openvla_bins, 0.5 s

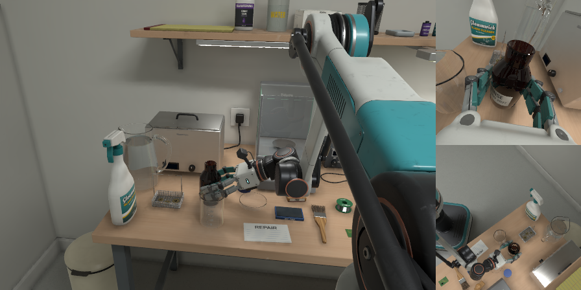R -23 129 997, -90 31 29, 16 -40 90, 76. Camera 583, 2 -91 -41

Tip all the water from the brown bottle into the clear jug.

128 128 128 128 128 128 175
